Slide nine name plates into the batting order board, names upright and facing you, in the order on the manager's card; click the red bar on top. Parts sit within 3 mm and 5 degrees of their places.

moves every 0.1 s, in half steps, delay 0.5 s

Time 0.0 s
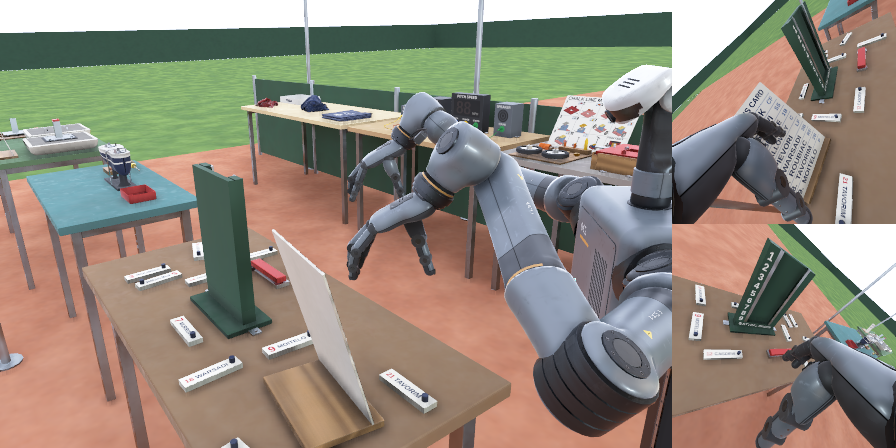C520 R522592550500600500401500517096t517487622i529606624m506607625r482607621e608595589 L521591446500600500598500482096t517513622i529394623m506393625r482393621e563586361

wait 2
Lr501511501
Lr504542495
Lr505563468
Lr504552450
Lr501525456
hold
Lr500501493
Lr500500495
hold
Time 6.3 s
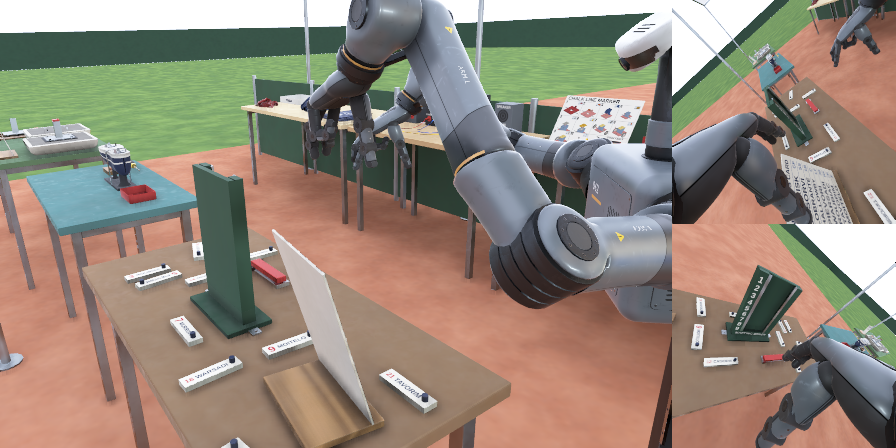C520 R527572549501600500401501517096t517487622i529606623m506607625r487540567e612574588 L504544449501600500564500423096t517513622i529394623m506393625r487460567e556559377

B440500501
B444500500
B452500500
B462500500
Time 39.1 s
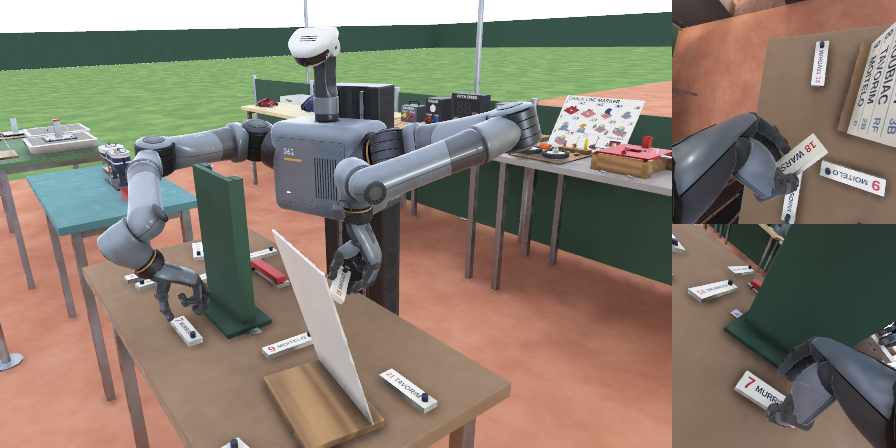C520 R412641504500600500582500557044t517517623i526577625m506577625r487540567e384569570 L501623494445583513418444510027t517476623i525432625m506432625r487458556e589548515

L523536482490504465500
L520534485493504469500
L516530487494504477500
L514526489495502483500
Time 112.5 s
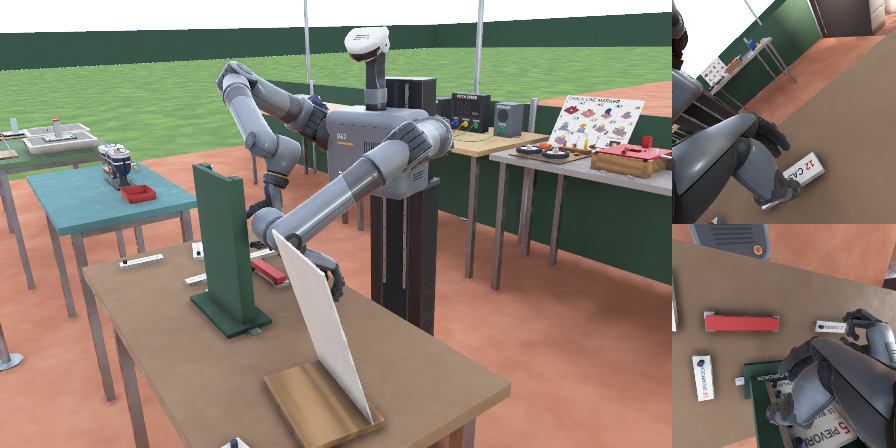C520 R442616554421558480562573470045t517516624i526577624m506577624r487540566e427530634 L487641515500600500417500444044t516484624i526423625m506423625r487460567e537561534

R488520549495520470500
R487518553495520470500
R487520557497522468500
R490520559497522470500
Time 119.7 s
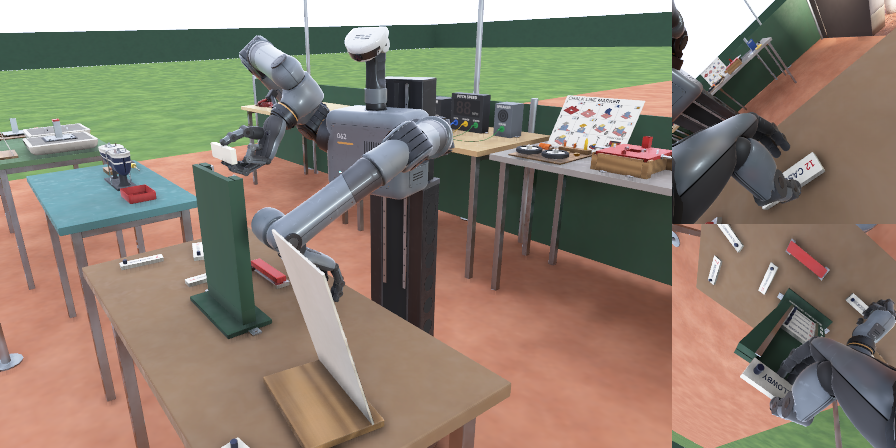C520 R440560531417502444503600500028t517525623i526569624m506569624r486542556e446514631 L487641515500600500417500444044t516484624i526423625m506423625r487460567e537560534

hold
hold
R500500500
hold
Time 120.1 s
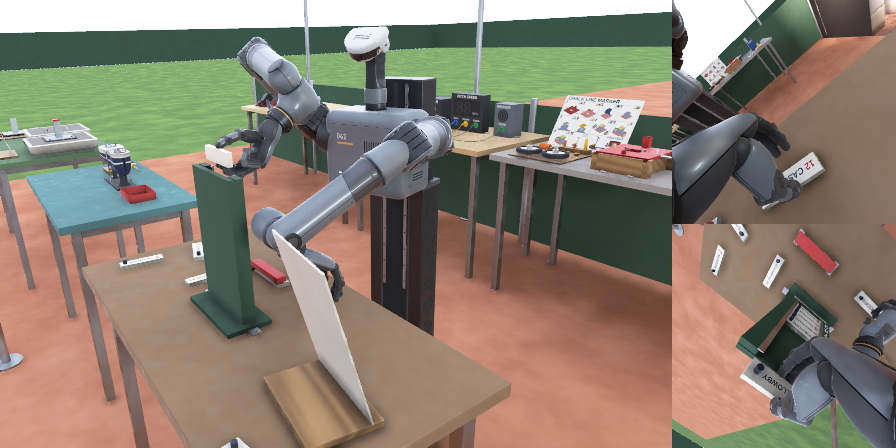C520 R438561530419500441500600500028t517525623i526569624m506569624r486542556e445515631 L487641515500600500417500444044t516484624i526423625m506423625r487460567e537560534

hold
R495506497
R493514493
R495518495
R500518498
R500520500
R500524502500498502500e503500495
R500532502e505502493
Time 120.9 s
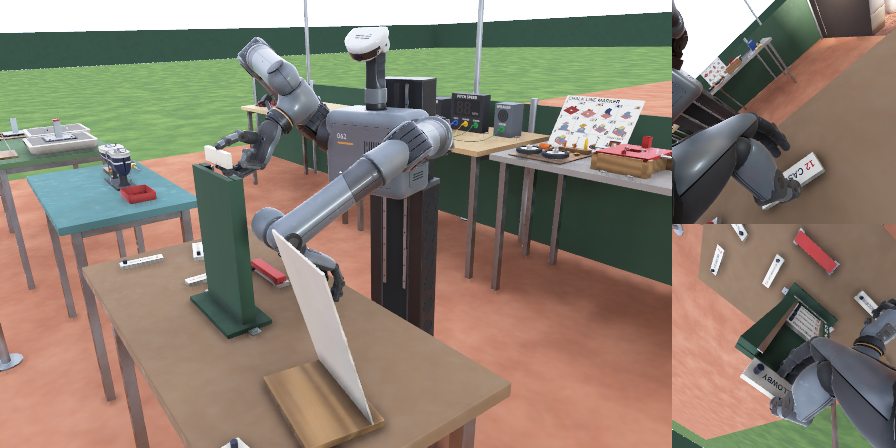C520 R437562529419500441500600500028t517525623i526569624m506569624r486542556e445515631 L487641515500600500417500444044t516484624i526423625m506423625r487460567e537560534

R500544500
R500564498
R500580500
R500580502
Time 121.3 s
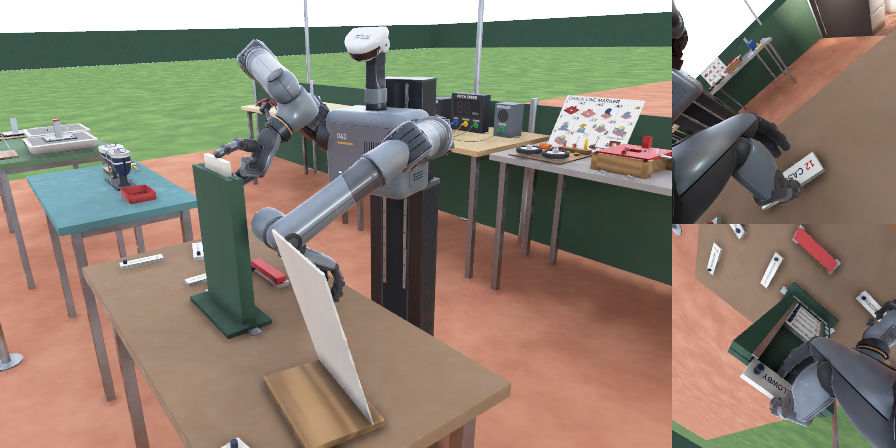C520 R437566529419500441500600500028t517525623i526569624m506569624r486542556e444516629 L487641515500600500417500444044t516484624i526423625m506423625r487460567e537560534

R500570500
R500550500
R500534502t501510498i500496499m500496499
R500518502t500503500i500499500m500499500
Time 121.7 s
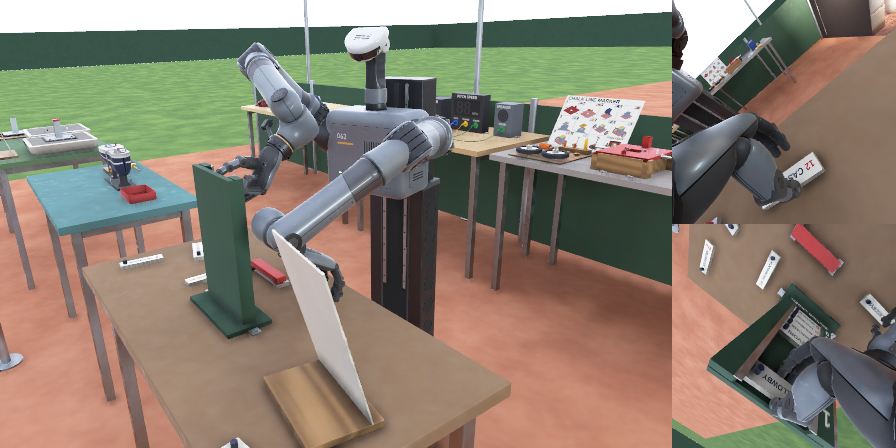C520 R437578529419500441499600500028t517525623i526569624m506569624r486542556e445518626 L487641515500600500417500444044t516484624i526423625m506423625r487460567e537561534

R500510500t500499500i500501500m500501500
Rt500499500i500501500m500501500
R498500500498500500500t500498500i500502500m500502500
R498500500
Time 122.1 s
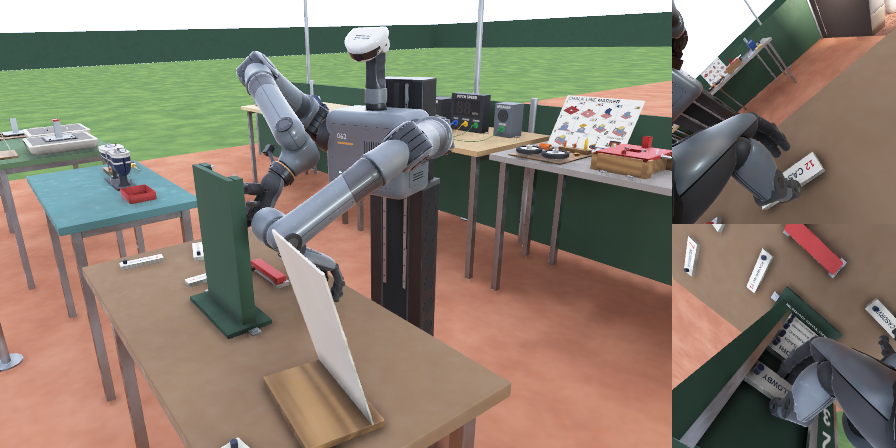C520 R437592529419500441499600500028t517525623i526569624m506569624r486542556e445524621 L487641515500600500417500444044t516484624i526423625m506423625r487460567e537560534

R498500500500500500500m500502500
Ri500499500
R500504500m500502500
R505508503
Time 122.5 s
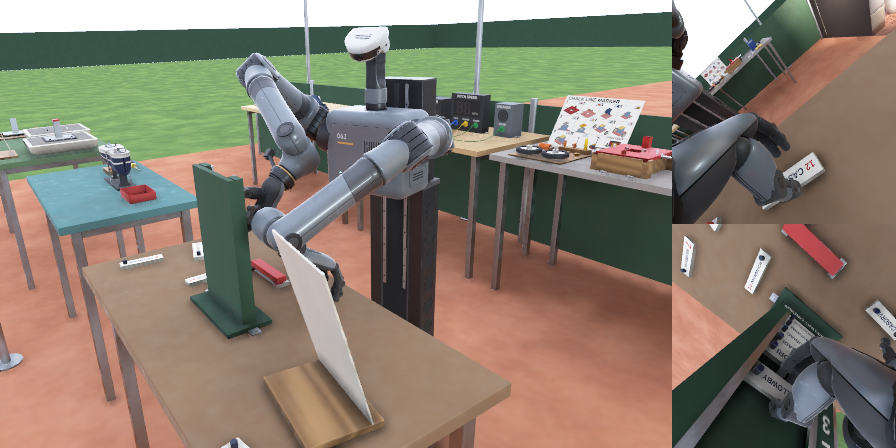C520 R437594529419500441500600500031t517523623i526570624m506570624r486542556e445525620 L487641515500600500417500444044t516484624i526423625m506423625r487460567e537560534

R507512505
R509512507e510498496
R514510510
R518506513
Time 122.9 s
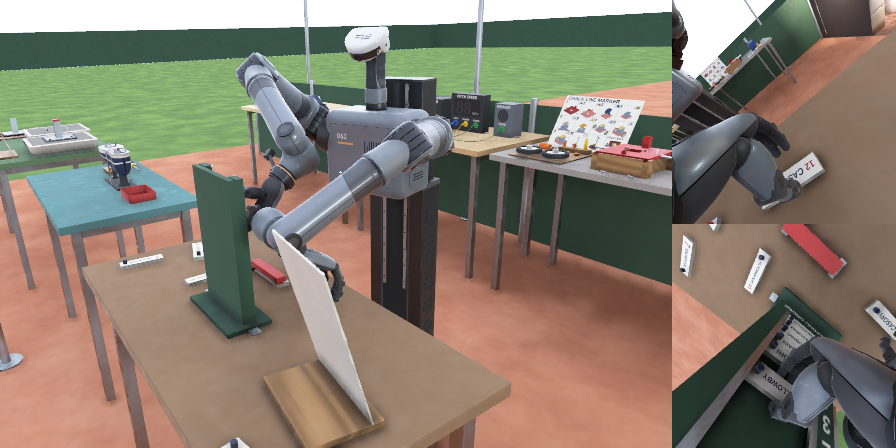C520 R437594529419500441500600500032t516522624i526571624m506570624r486542556e444525620 L487641515500600500417500444044t516484624i526423625m506423625r487460567e537561534

R518500513500498500500t500495500i500505500m500505500r500499502
R514496514504492499500r500499505
R515494518506488499500i500505500r500498506
R516490524508482499500i500503500r500499506
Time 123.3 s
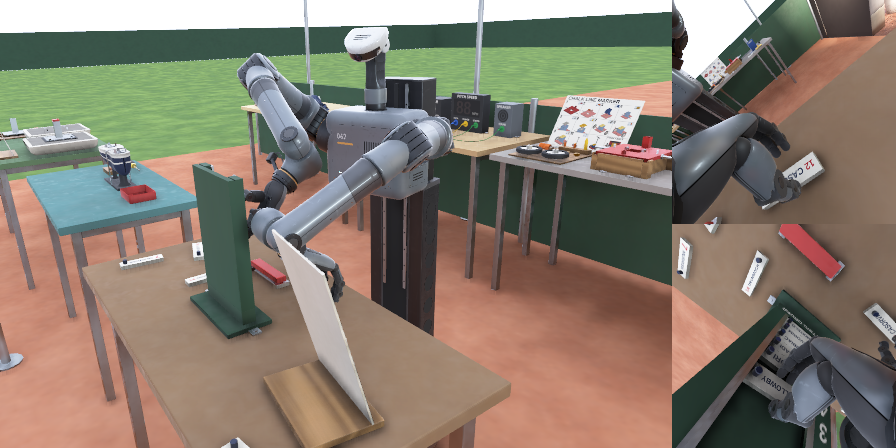C520 R439596530419500441500600500033t516522624i526571624m506572624r486542556e445525620 L487641515500600500417500444044t516484624i526423625m506423625r487460567e537561534

R515488532512476496500r500499505
R511484541515472495500r500500504
R506482546518470497500
R502484548520470497500
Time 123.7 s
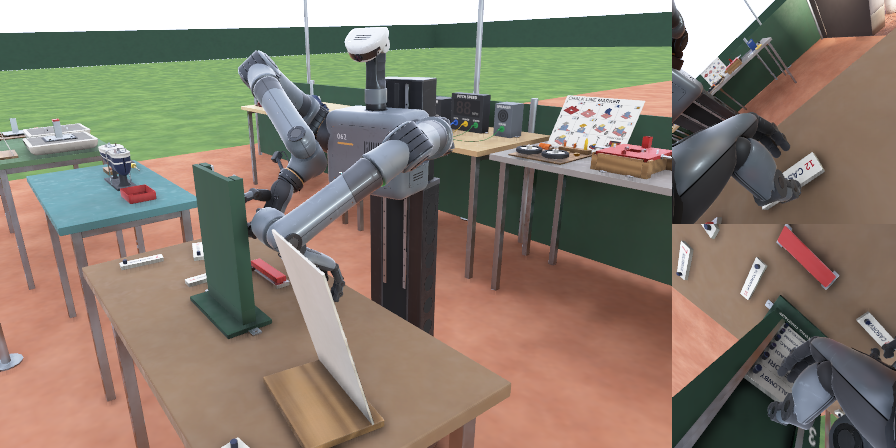C520 R442597533422501438500600502041t516518624i526575624m506576624r487541560e446523621 L487641515500600500417500444044t516484624i526423625m506423625r487460567e537561534

R498486547522470496500
R491486546522470496500
R488486547522470496500
R484486547524470496500e465508579
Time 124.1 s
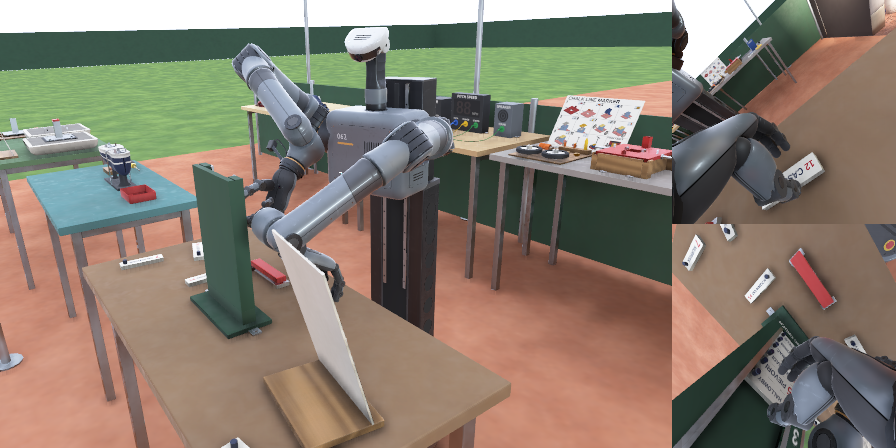C520 R446594540435509424500599511044t516517624i526577624m506577624r487540566e440519630 L487641515500600500417500444044t516484624i526423625m506423625r487460567e537561534

R482488548524472498500
R480490548524472498500
R475492547526472500500
R473492545526472500500
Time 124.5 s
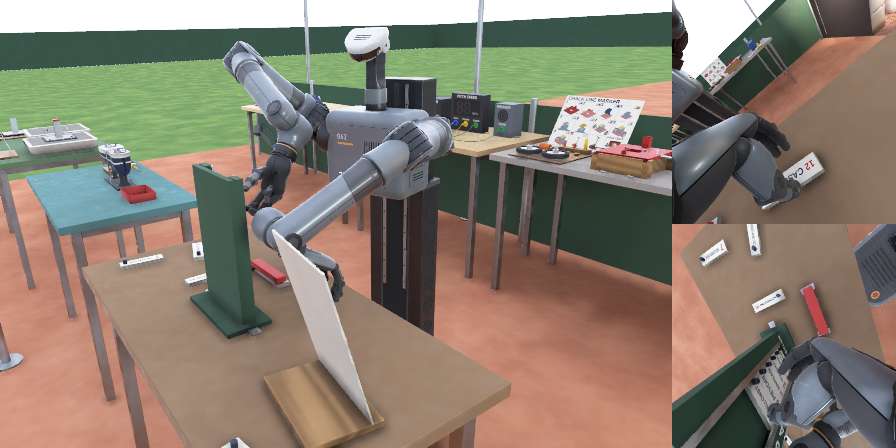C520 R445591551455523414498596526044t516517624i526577624m506577624r487540566e431517646 L487641515500600500417500444044t516484624i526423625m506423625r487460567e537561534

R473492545527472502500
R471492543525474504500
R471494543525474504500
R469498544527474504500
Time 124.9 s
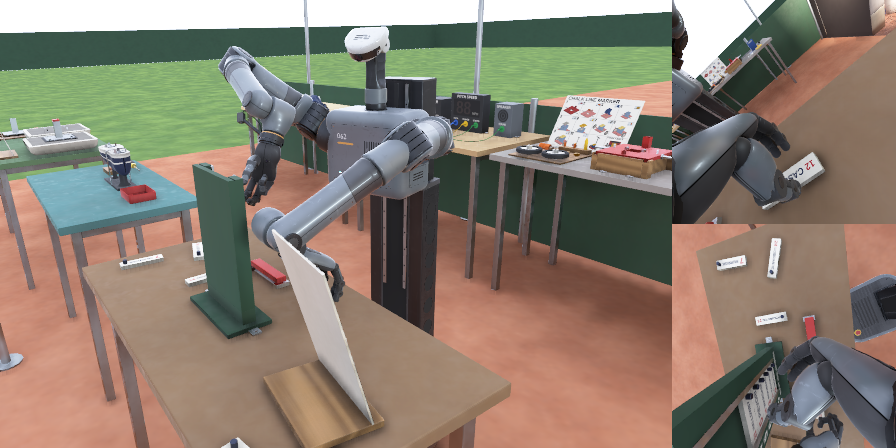C520 R442588561475539411492590542044t516517624i526577624m506577624r487540566e423520663 L487641515500600500417500444044t516484624i526423625m506423625r487460567e537561534

R466500542527474506500
R466500542525476506500
R466502540526476508500e503502518
R466504540526474510500
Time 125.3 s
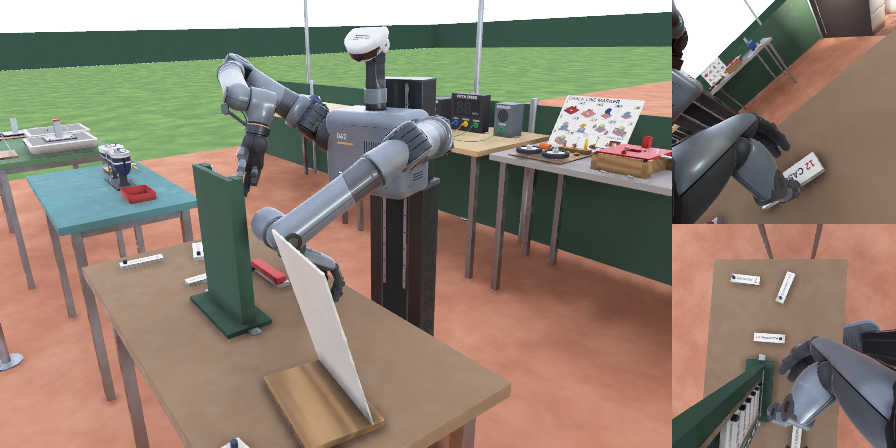C520 R435587572491555417479580556044t516517624i526577624m506577624r487540566e420526675 L487641515500600500417500444044t516484624i526423625m506423625r487460567e537561534

R466504538526474510500
R464508538524476510500
R464512538522474512500
R464514538522474512500
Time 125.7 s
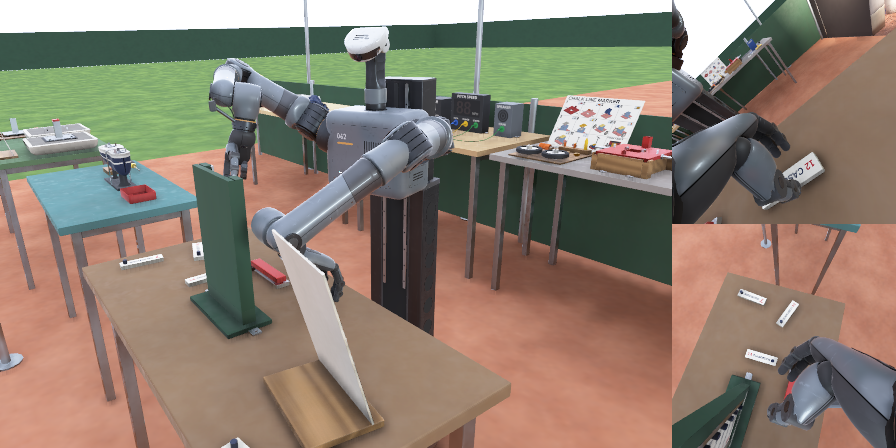C520 R428588582504571429464567565044t516517624i526577624m506577624r487540566e419529682 L487641515500600500417500444044t516484624i526423625m506423625r487460567e537561534

R465516536522474512500
R465518534521472515500
R465520532521472515500
R465524532518472513500
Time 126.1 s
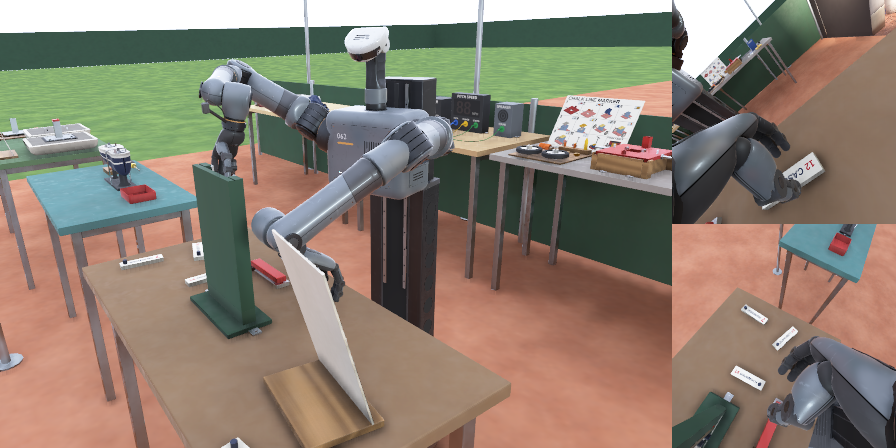C520 R420590591510583445446551567044t516517624i526577624m506577624r487540566e419530686 L487641515500600500417500444044t516484624i526423625m506423625r487460567e537561534

R465528532516472513500
R466530530516470513500
R468532528514470514500
R468536526514468514500
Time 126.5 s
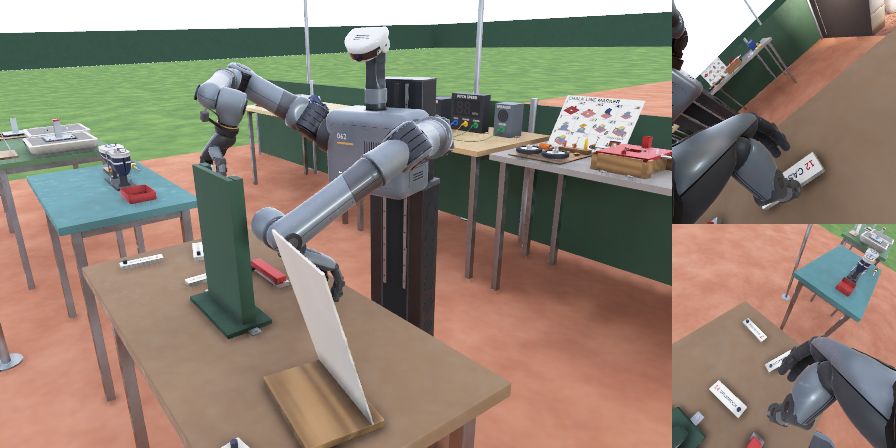C520 R412594599510592462428533560044t516517624i526577624m506577624r487540566e419533689 L487641515500600500417500444044t516484624i526423625m506423625r487460567e537561534

R468540526512468512500
R470542525512468510500
R473546523510466509500
R475550518510466509500
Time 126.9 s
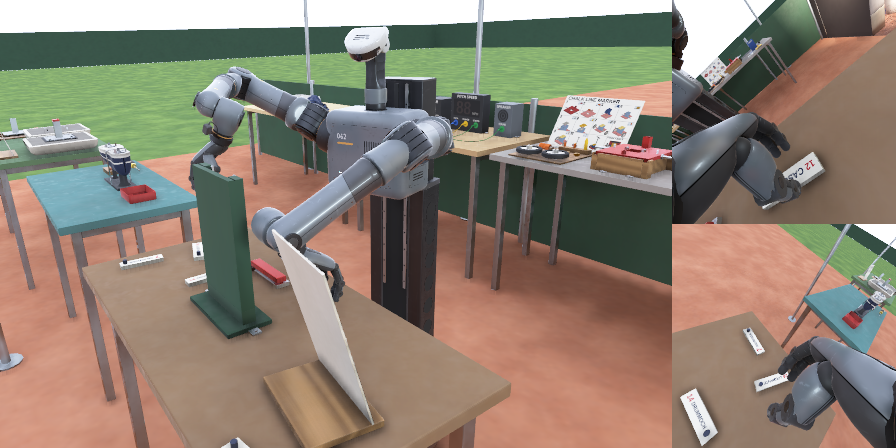C520 R404600606507597476413518545044t516517624i526577624m506577624r487540566e418536693 L487641515500600500417500444044t516484624i526423625m506423625r487460567e537561534

R475554518510466509500
R476558516509466505500
R480566513507464503500
R482572513507464503500
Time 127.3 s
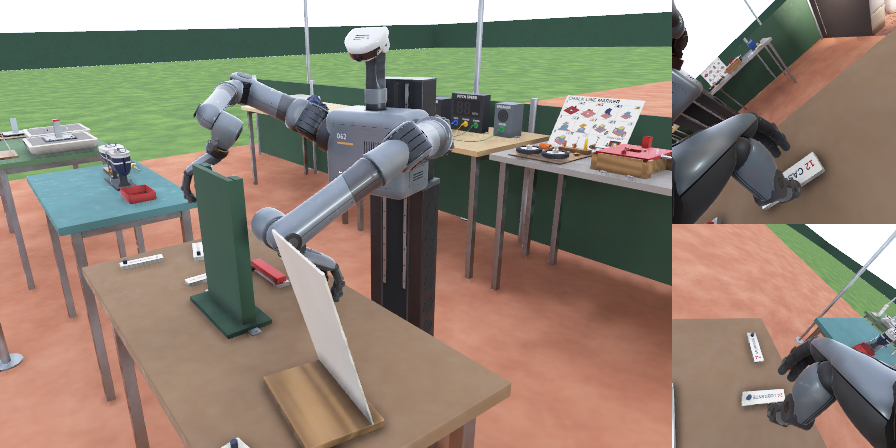C520 R397610612503599487403506523044t516517624i526577624m506577624r487540566e419541699 L487641515500600500417500444044t516484624i526423625m506423625r487460567e537561534

R485570509506468501500
R491564506506474501500
R494550503504480499500
R498536500502488500500
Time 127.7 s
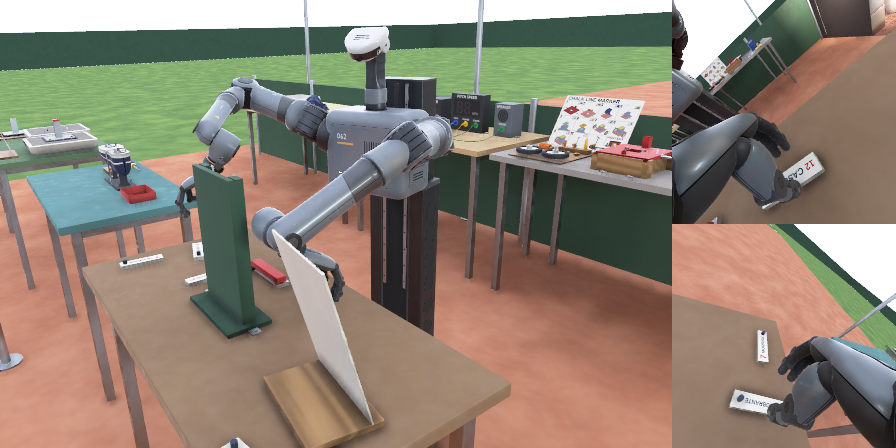C520 R391622616500600495400500497044t516517624i526577624m506577624r487540566e420545704 L487641515500600500417500444044t516484624i526423625m506423625r487460567e537561534

R500522502500496500500
hold
hold
hold
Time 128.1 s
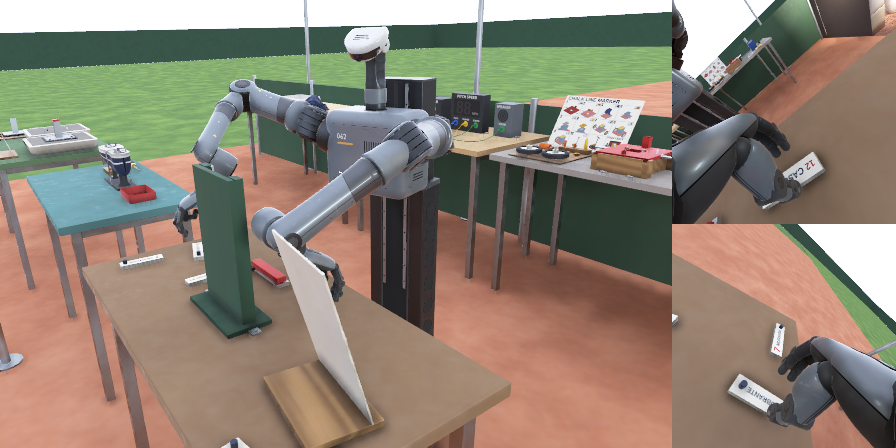C520 R388637618500600500403500474044t516517624i526577624m506577624r487540566e419547704 L487641515500600500417500444044t516484624i526423625m506423625r487460567e537561534

hold
hold
hold
hold
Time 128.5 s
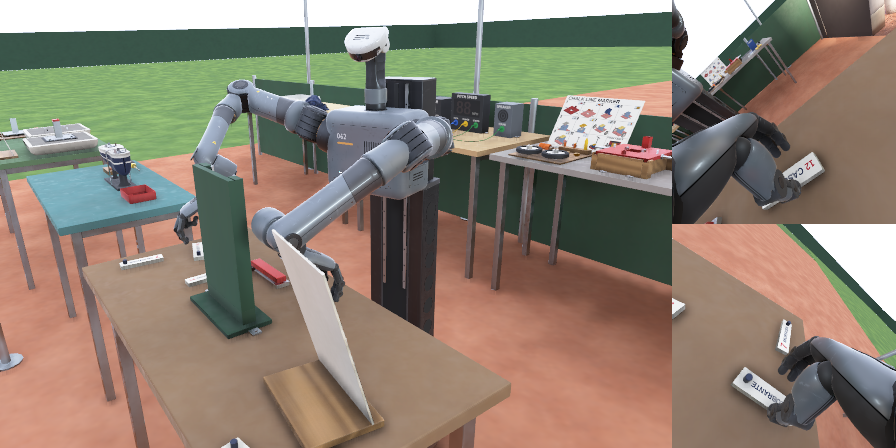C520 R388641618500600500404500470044t516517624i526577624m506577624r487540566e418547702 L487641515500600500417500444044t516484624i526423625m506423625r487460567e537561534

R502518498498498500500
R504536497e487510486
R504536499498500500500e489508484
R502530502t500503500i500498500m500498500 Le496494503
R500518498t500505500i500496500m500496500
R502514502i500496500m500496500
R500506502t500504500i500496500m500496500
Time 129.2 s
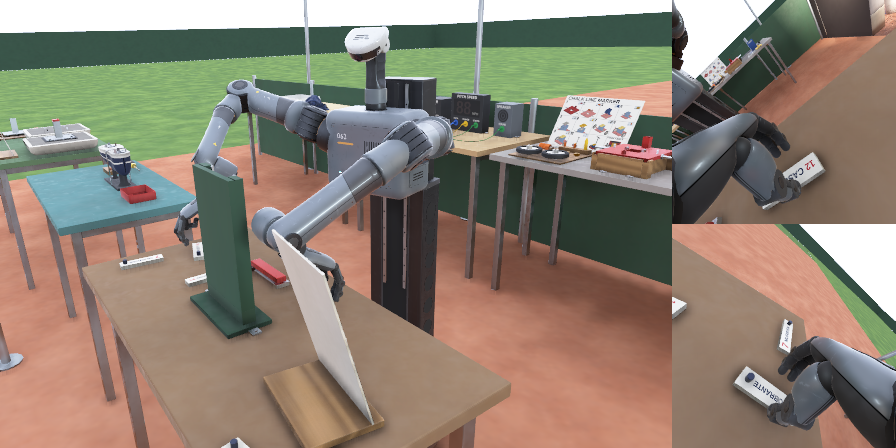C520 R388644618500600499405500470044t516517624i526577624m506577624r487540566e417547701 L487641515500600500417500444044t516484624i526423625m506423625r487460567e537561534

Rt500504500i500496500m500496500
Rt500504500i500496500m500496500
Rt500504500i500496500m500496500
Rt501500500i500501500m500501500
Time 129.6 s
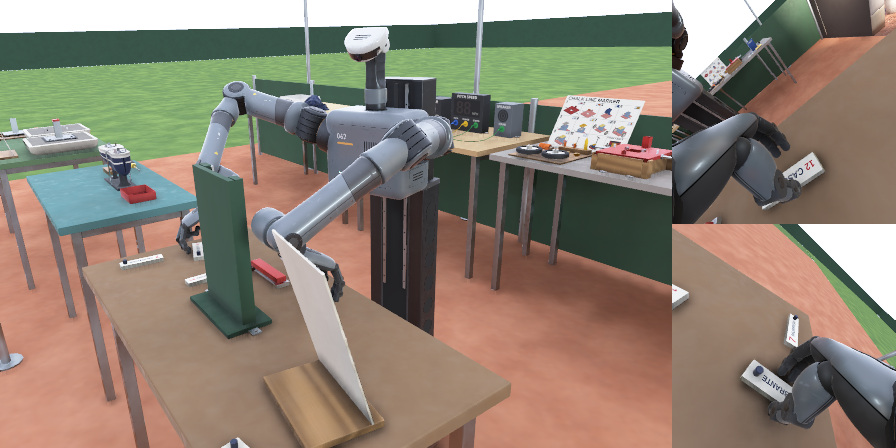C520 R389650618500600499405500470038t516520624i526574624m506574624r487540566e415548698 L487641515500600500417500444044t516484624i526423625m506423625r487460567e536560534

Rt501505499i500499500m500499500
Rt501510498i500497499m500497499r500500497
Rt501513497i500494499m500494498
R500492500498504498500r500500497
R500482500495510497500t501512497i499493499m500493498r500500497
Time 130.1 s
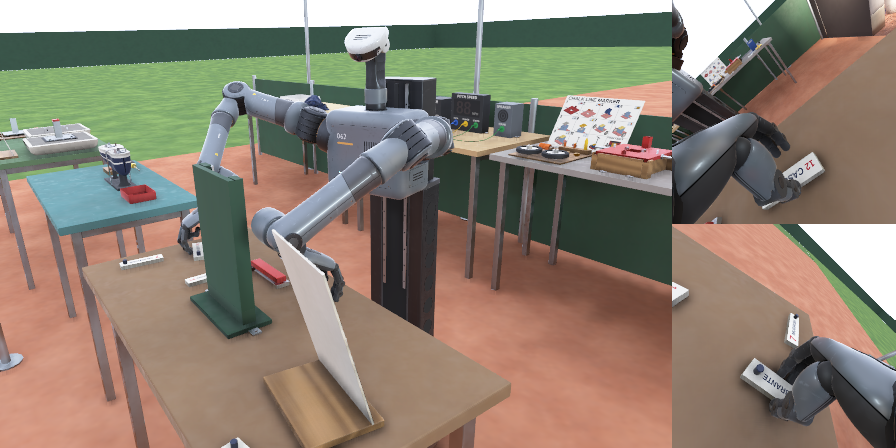C520 R389650618500600499405500470030t516524624i526570625m506570624r487540566e415548697 L487641515500600500417500444044t516484624i526423625m506423625r487460567e536560534

R502468498493516493500r500500497
R503456495490520491500r500500497
R503442493486524490500r500500497
R505432491484528487500
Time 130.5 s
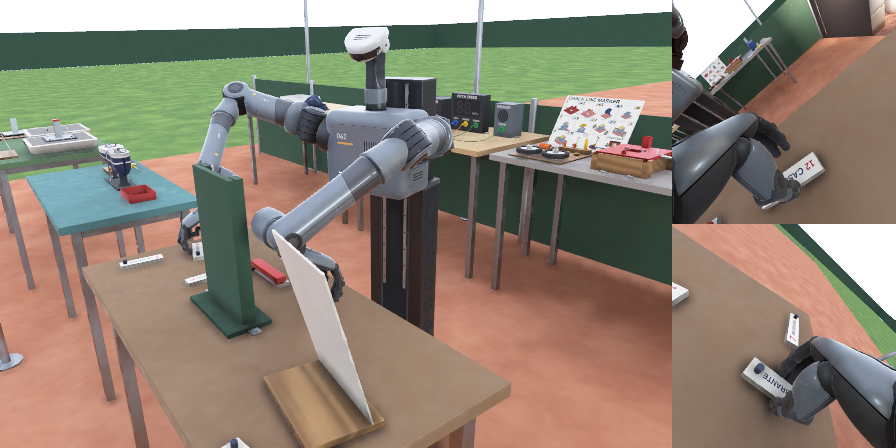C520 R389650618500600499405500470028t517526623i526570624m506570624r487540564e415548697 L487641515500600500417500444044t516484624i526423625m506423625r487460567e536560534

R508428487483530485500r500501498
R509430482483530485500
R511432480483530485500
R514432477483530485500t500512497r500501498
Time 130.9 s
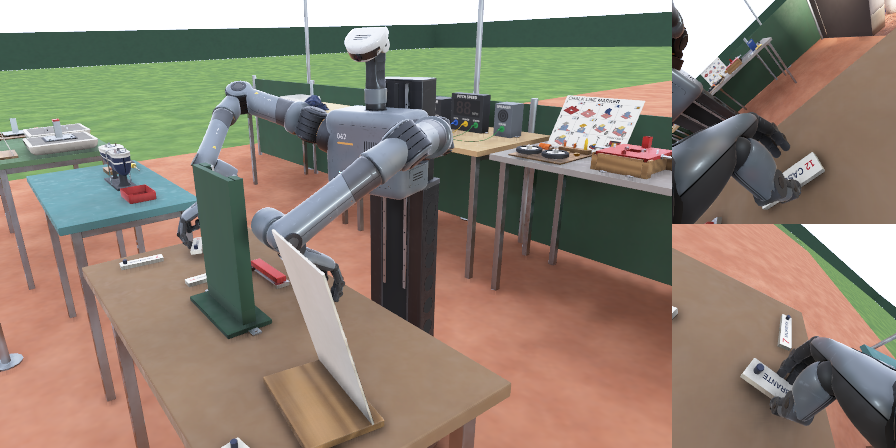C520 R389644617504600493402503481028t517526623i526570625m506570624r487540561e417548701 L487641515500600500417500444044t516484624i526423625m506423625r487460567e536560534

R516432475481528485500
R518434475480526487500
R520436472479528485500
R519440470479528485500
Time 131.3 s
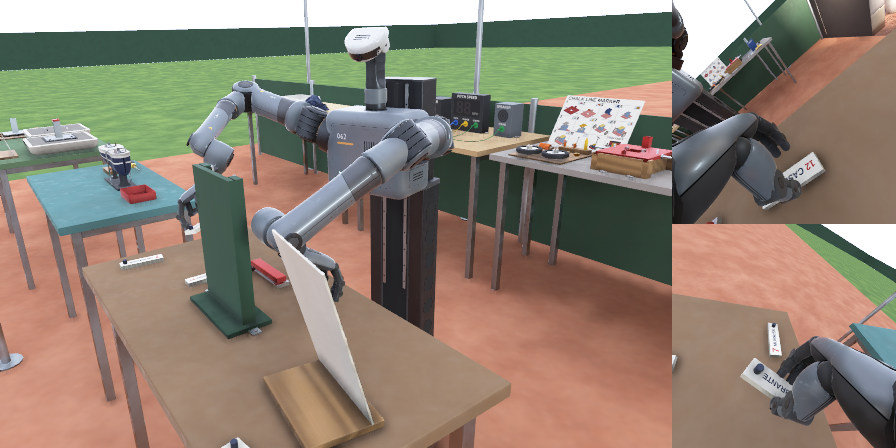C520 R391628614512597478401513502028t517526623i526570625m506569624r487541558e421548707 L487641515500600500417500444044t516484624i526423625m506423625r487460567e536560534

R521442466479526485500
R525442465479526485500
R527444465478526488500
R526448463478526488500
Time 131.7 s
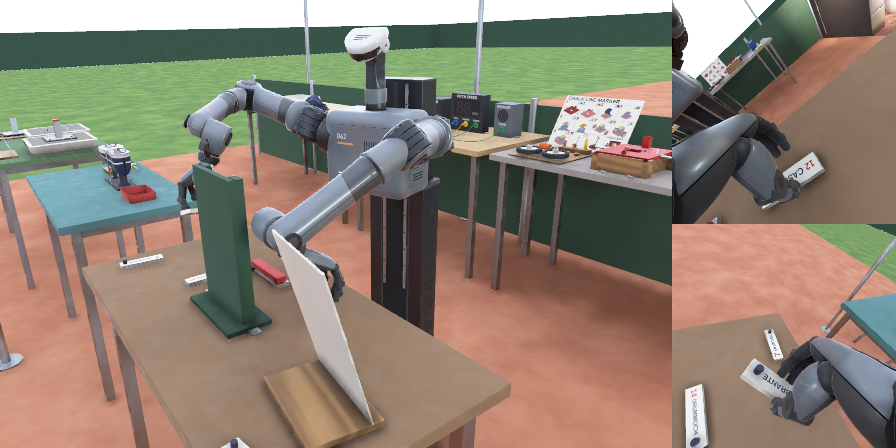C520 R395613608516591461406526521028t516526623i526569625m506570624r487542556e422547709 L487641515500600500417500444044t516484624i526423625m506423625r487460567e536560534

R528450461478526488500
R530452461476526488500
R532452458476526488500
R531454456476526488500e496476474
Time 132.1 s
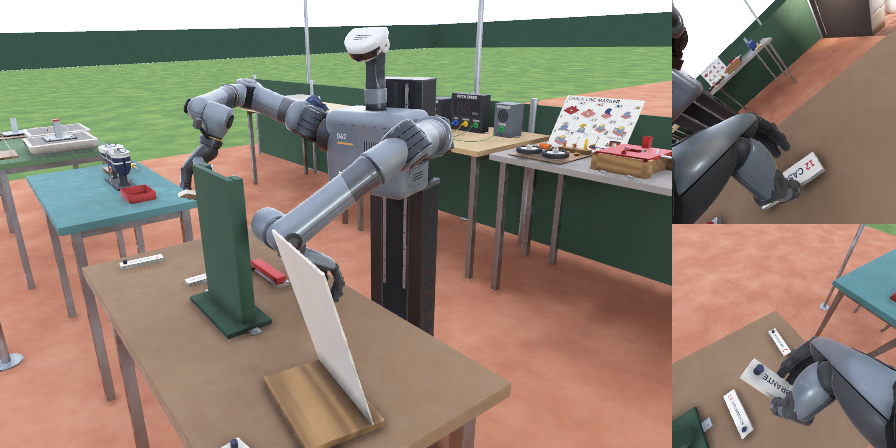C520 R400599600517581444416541534028t516526623i526569625m506570624r487542556e422546707 L487641515500600500417500444044t516484624i526423625m506423625r487460567e536560534

R531458456476526490500t502512497r500501500
R533460456476526490500
R535464454476526490500
R533466452476528490500
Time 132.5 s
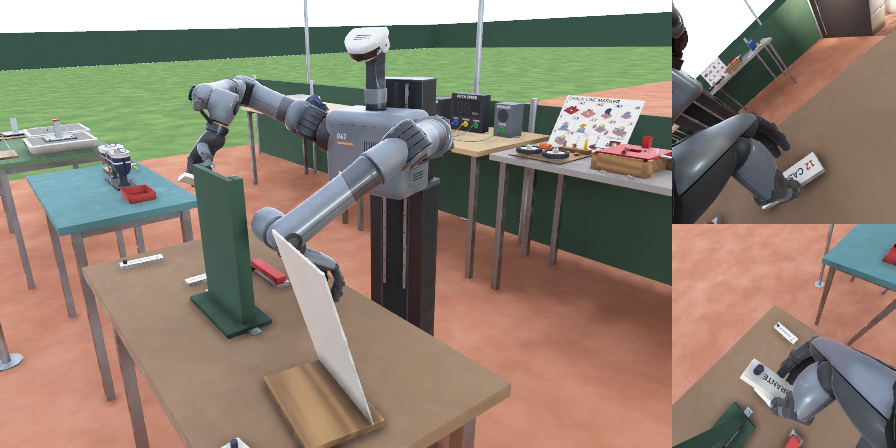C520 R406588592511568428428556542028t516526623i526569625m506570624r487542556e420543704 L487641515500600500417500444044t516484624i526423625m506423625r487460567e536560534

R533466452476528492500
R534468452474528492500
R536472449474528492500
R536474449476528492500
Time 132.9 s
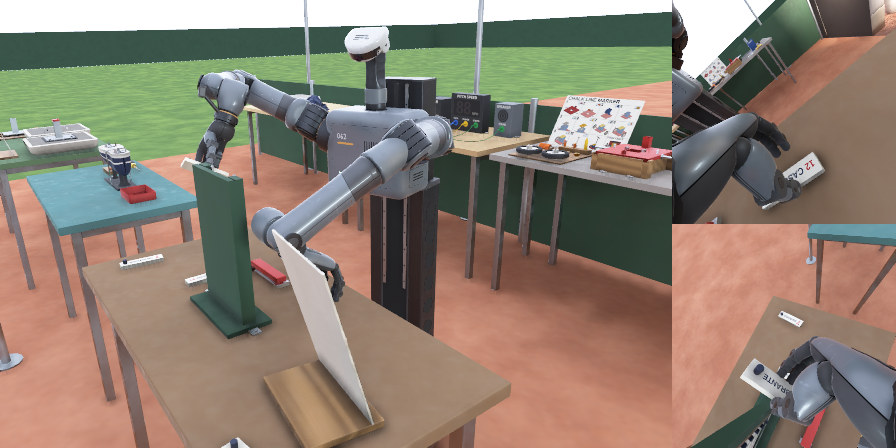C520 R413577582501553415442570543028t516526623i526570625m506570624r486543556e419538697 L487641515500600500417500444044t516484624i526423625m506423625r487460567e536560534

R536476449476528492500e511462435
R534478448476528492500
R534480448478530491500
R534482448478530491500
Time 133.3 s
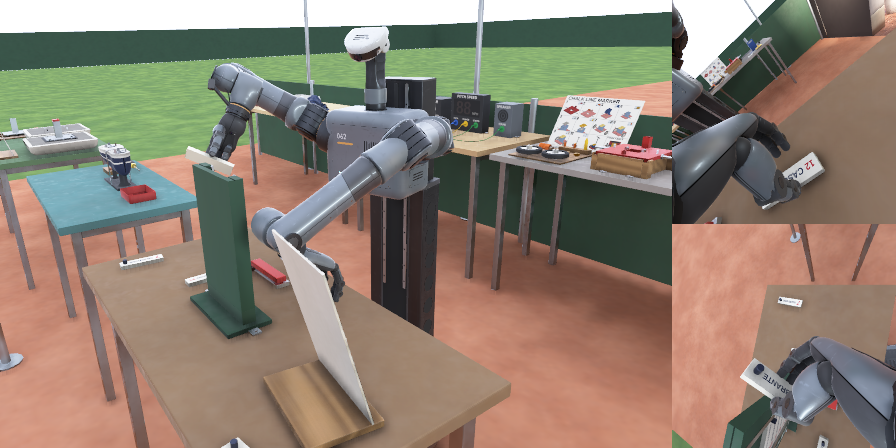C520 R420570571486537408457581540028t516526623i526570625m506570624r486543556e418532687 L487641515500600500417500444044t516484624i526423625m506423625r487460567e536560534

R532486448477530494500
R530486448477530494500
R528488449479530493500e538480425
R526492449480530491500e542484426
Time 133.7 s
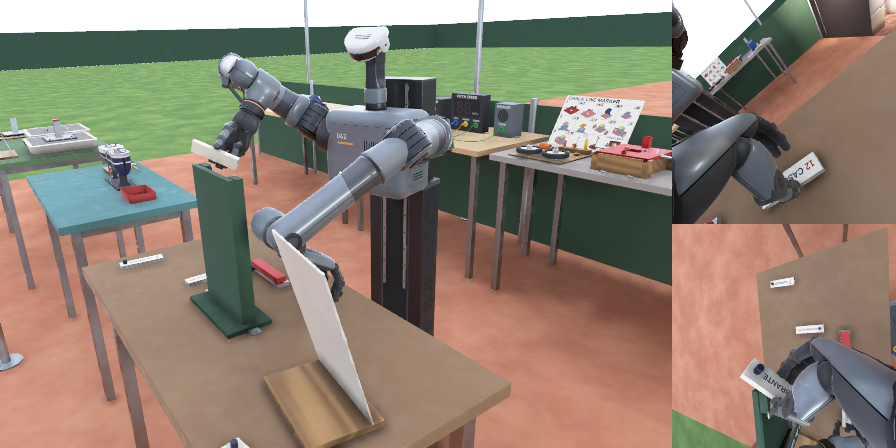C520 R428564559468523408471590532028t516526623i526570625m506570624r486543556e420524673 L487641515500600500417500444044t516484624i526423625m506423625r487460567e536560534

R522496450480530491500
R516498453481530493500
R511502460483526493500
R505504469485522494500
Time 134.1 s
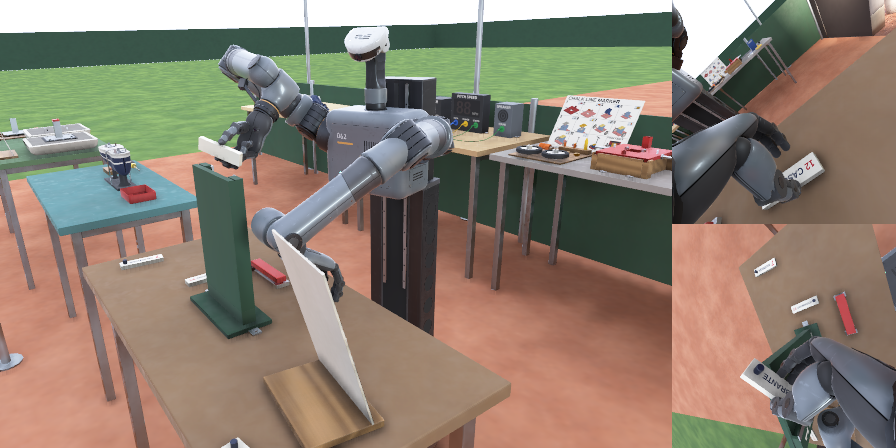C520 R434560547449510415483596522028t516526623i526570625m506570624r486543556e426519655 L487641515500600500417500444044t516484624i526423625m506423625r487460567e536560534

R500504478487518496500
R497504482491514495500
R494504487495508497500
R492504491496504499500
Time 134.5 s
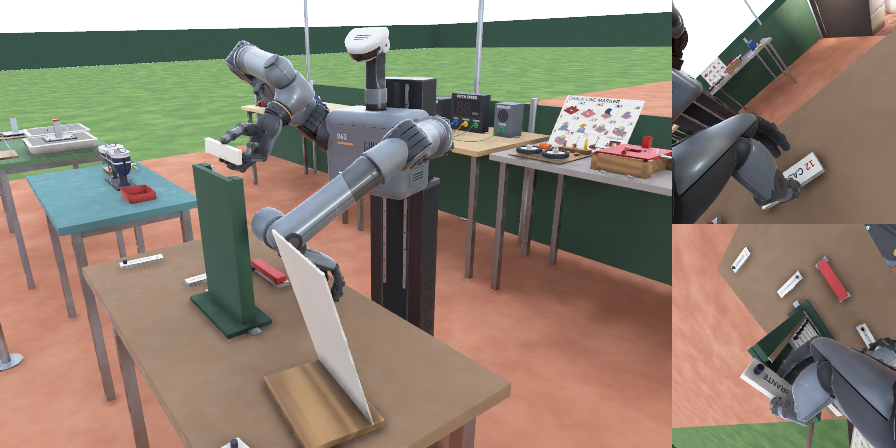C520 R438559537431503428494599510028t516526623i526570625m506570624r486543556e435517639 L487641515500600500417500444044t516484624i526423625m506423625r487460567e536560534

R495502495
hold
R500500500500500500500
hold
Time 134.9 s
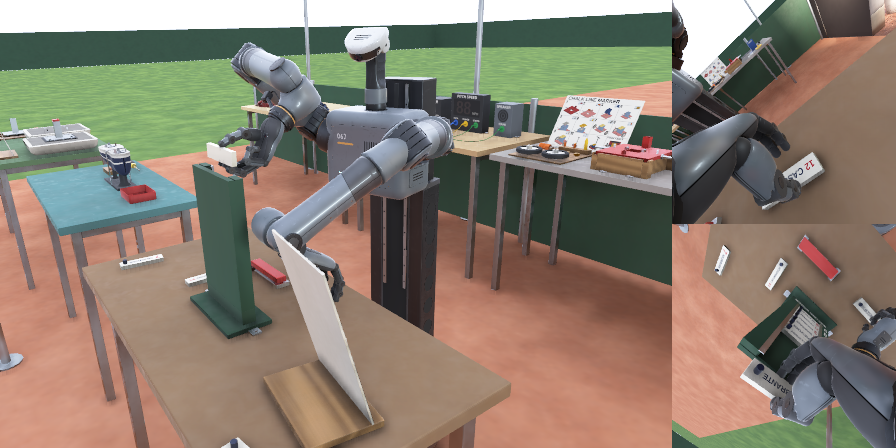C520 R439560531421501439499600502028t516526623i526570625m506570624r486543556e440518631 L487641515500600500417500444044t516484624i526423625m506423625r487460567e536560534

hold
R500500502
hold
hold
hold
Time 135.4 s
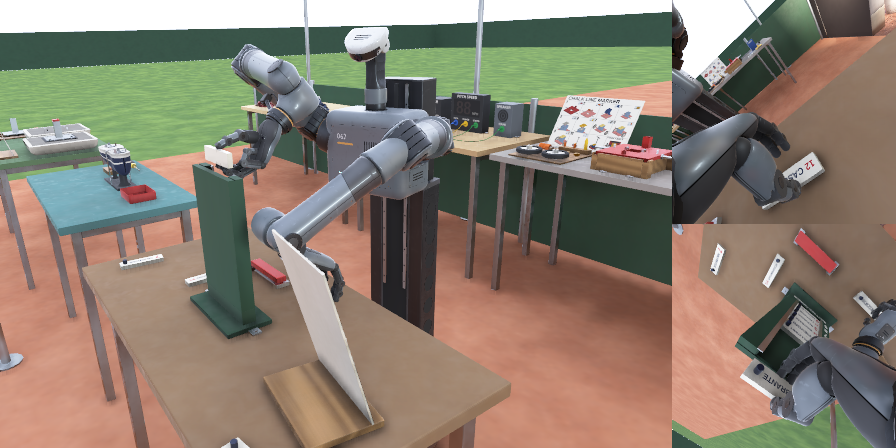C520 R437561530419500441500600500028t516526623i526570625m506570624r486543556e440519630 L487641515500600500417500444044t516484624i526423625m506423625r487460567e536560534

R498504498502502500500 L498518498500502500500
R497510494502504498500 L497534496
R497516494 L497536496500502500500
R498518498 L500530498t500497500i500502500m500503500
R500520502t502511498i499493498 L500520502t500495500i500505500m500505500
R500524502 L500512502t500495500m500505500
R500532502 Lt500495500i500505500m500505500
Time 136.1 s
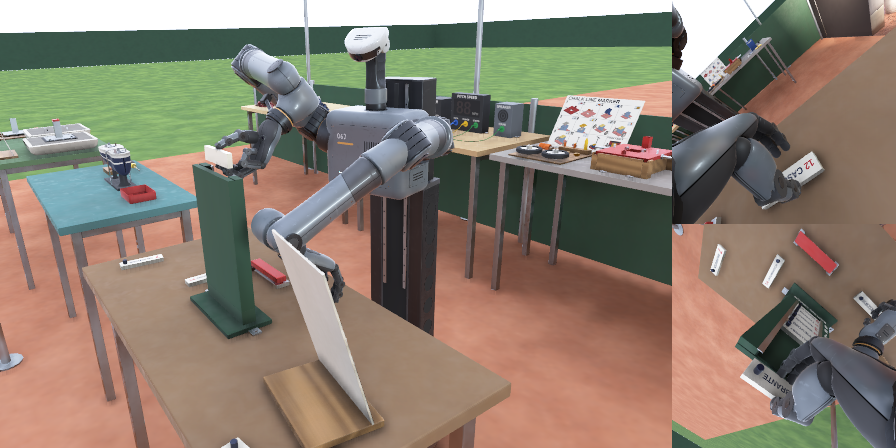C520 R437561530419500441500600500028t516526623i526570625m506570624r486543556e440519630 L487642515500600500417500445044t516484624i526423625m506423625r487460567e536561534

R500542500 L500502500t500496500i500504500m500505500
R500560500 Lt500496500i500504500m500505500
R500570500e501516482 Lt500495500i500504500m500505500
R500558500 Lt500499500i500504500m500500499
